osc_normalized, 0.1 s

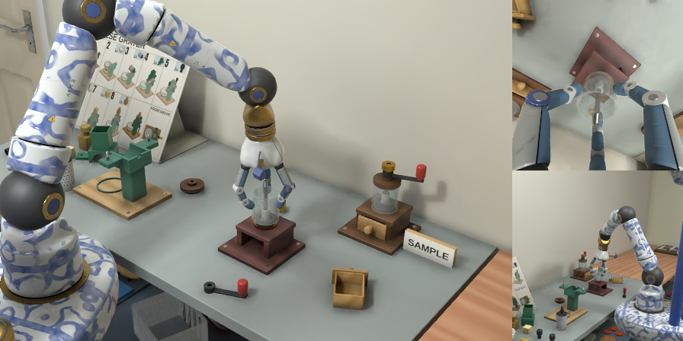R 385 -317 984, 8 -4 -100, 24 97 -2, 53, tips 0 -33 146, 30 17 146, -31 18 146. Base. Camera -769 -728 1708, 82 31 -47, 35 -94 0

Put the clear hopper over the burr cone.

[-0.001, -0.003, -0.015, 0.000, 0.000, 0.000, 0.46, 0.000, 0.000, 0.000, 0.000, 0.000, 0.000, 0.000, 0.000, 0.000, 0.000, 0.000, 0.000]
